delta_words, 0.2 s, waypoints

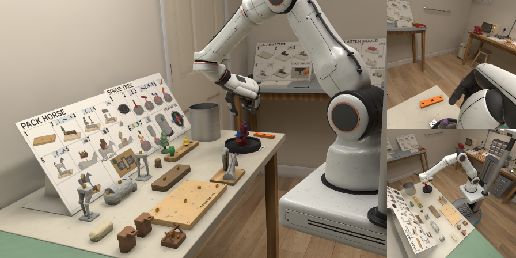R 169 379 1540, 3 90 43, 99 -7 8, 25, tips 21 34 176, 21 100 178, 9 62 105, -14 57 94, -31 55 84. Base. Camera 1341, -2 27 96, 100 8 0

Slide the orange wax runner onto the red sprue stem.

R right 0 open 22t499480503i499521502m500500500r500500500l501500500 B500500500
